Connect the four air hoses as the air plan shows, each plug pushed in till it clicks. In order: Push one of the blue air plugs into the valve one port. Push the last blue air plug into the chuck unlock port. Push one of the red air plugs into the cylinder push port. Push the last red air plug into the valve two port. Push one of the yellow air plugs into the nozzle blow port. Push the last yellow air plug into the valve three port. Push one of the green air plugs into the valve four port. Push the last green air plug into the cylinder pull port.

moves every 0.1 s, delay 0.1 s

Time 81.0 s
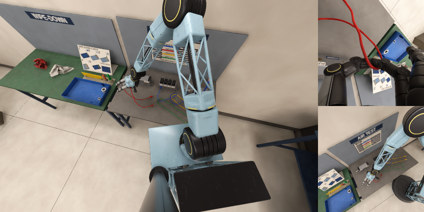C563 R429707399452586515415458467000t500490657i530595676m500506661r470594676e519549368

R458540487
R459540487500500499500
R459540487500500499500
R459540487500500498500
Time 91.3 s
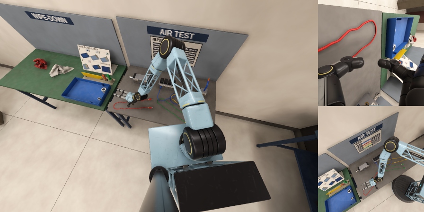C563 R415748393429566523441426531031t500472658i530625657m500526660r470625657e519602391

R538501510485514500500
R536500509485513497500
R532499509487513493500
R530499509488512490500
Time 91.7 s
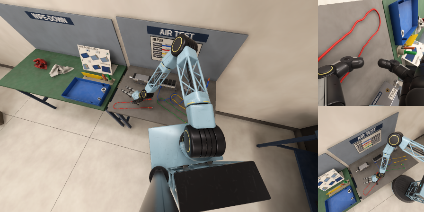C563 R431749397433571522449435556031t500472658i530625657m500526660r470625657e536603394

R524499506489511487500
R523500506490511485500
R519499506491510484500
R517498506492510483500
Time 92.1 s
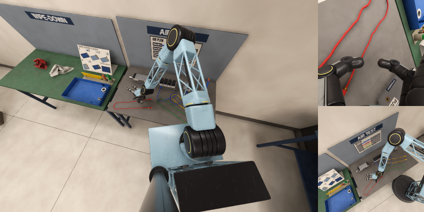C563 R441749399450584520450453573031t500472658i530625657m500526660r470625657e529589389

R515498505493509483500
R514497504495508484500
R513498504496508485500
R513498505496508486500
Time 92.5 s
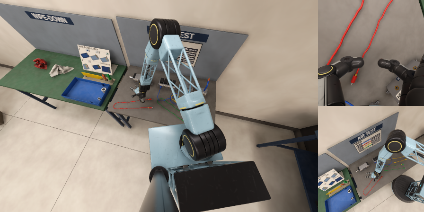C563 R449749401470594516452471583031t500472658i530625657m500526660r470625657e507575379

R512498505497508486500
R512499505497508486500
R513499504497509485500e437501457
R516501505498510485500e441508459
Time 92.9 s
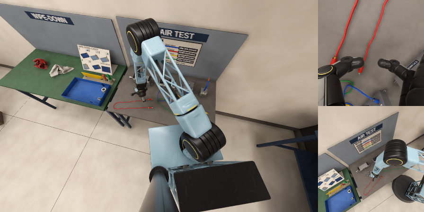C563 R454749402489599513458484589031t500472658i530625657m500526660r470625657e485571366

R520503506499511484500e445514461
R523506507499512485500e450521465
R524509508500512487500e460525474
R525511507501511490500
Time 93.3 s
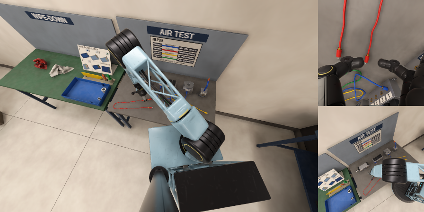C563 R464751404510599509471494596031t500472658i530625657m500526660r470625657e466575353

R523512507502510493500
R519511505502508496500
R511507503
R504503501501501499500
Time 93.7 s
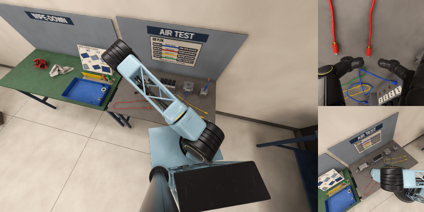C563 R472756407519598509483494598031t500472658i530625657m500526660r470625657e459583350

hold
hold
hold
R502508499500501500500
